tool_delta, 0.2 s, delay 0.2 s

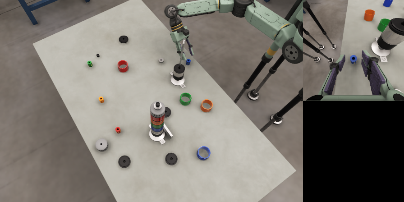R 188 1054 824, 39 70 -59, -83 0 -55, 46. Base. Camera 1117, -1 89 45, 100 1 0

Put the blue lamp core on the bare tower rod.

R499500502500500500500 B500500500
